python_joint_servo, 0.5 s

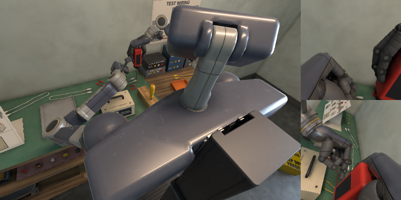R joints 31 87 -56 68 103 -86 -30, 553 -88 324, -6 16 -99, 34 93 13, 35, tips 5 14 123, 20 63 126, 6 67 127, -14 56 122, -28 56 109. L joints 30 63 -76 110 14 -63 113, 558 -31 275, 40 -74 -55, -91 -37 -17, 0, tips 21 -44 80, 18 -48 125, 6 -43 74, -10 -40 66, -22 -39 59. Torso joints 527. Base. Camera -118 230 789, 57 -38 -73, -48 -87 8
right.servo_j([0.547, 1.514, -0.975, 1.192, 1.795, -1.501, -0.515])
right.gripper.move(0.035)
right.move_thumb(0.005, 0.014, 0.123)
right.move_index(0.020, 0.063, 0.126)
right.move_middle(0.006, 0.067, 0.127)
right.move_ring(-0.014, 0.056, 0.122)
right.move_little(-0.028, 0.056, 0.109)
left.servo_j([0.521, 1.091, -1.331, 1.911, 0.236, -1.093, 1.979])
left.gripper.move(0.000)
left.move_thumb(0.021, -0.044, 0.080)
left.move_index(0.018, -0.048, 0.125)
left.move_middle(0.006, -0.043, 0.074)
left.move_ring(-0.010, -0.040, 0.066)
left.move_little(-0.022, -0.039, 0.059)
torso.move(0.527)
base.move(0.000, 0.000, 0.000)

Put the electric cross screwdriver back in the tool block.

right.servo_j([0.669, 1.395, -0.988, 1.216, 1.831, -1.597, -0.737])
right.gripper.move(0.020)
right.move_thumb(0.013, 0.049, 0.115)
right.move_index(0.020, 0.042, 0.118)
right.move_middle(0.005, 0.052, 0.122)
right.move_ring(-0.013, 0.055, 0.122)
left.servo_j([0.847, 1.179, -1.387, 2.043, 0.507, -1.022, 1.781])
left.move_thumb(0.022, -0.045, 0.081)
left.move_index(0.017, -0.048, 0.124)
left.move_little(-0.022, -0.039, 0.060)
